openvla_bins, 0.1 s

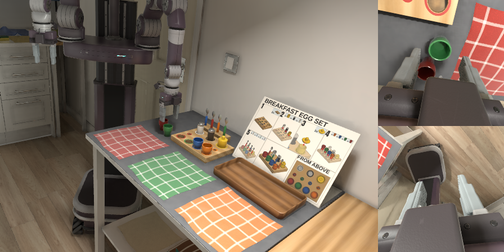R -608 -278 1300, -11 90 42, -99 -7 -10, 55. L -95 -41 1448, -11 91 41, -75 19 -63, 67. Base. Camera 1474, 11 -90 -42

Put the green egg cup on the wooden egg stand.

128 128 128 128 128 128 150 128 131 129 128 128 128 181 128 128 128
